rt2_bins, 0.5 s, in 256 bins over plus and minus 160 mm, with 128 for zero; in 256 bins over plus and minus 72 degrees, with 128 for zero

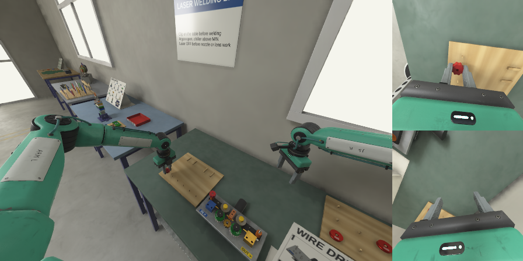R 648 -246 191, 0 -1 -100, 93 37 0, 78. L 629 328 55, 0 -1 -100, 87 -50 1, 25. Base. Camera 143 24 687, 81 22 -55, 26 -96 0

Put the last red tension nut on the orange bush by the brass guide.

0 128 128 128 128 128 128 74 103 71 174 129 128 127 218 128 128 128
